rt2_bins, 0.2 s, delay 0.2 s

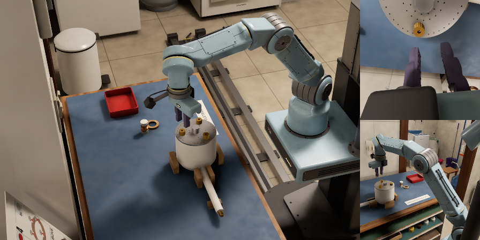R 592 219 1085, 0 0 -100, -38 93 0, 26. Camera 911 1550 2172, -18 -76 -62, -97 26 -3

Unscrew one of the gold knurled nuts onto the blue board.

0 128 126 122 128 128 128 161
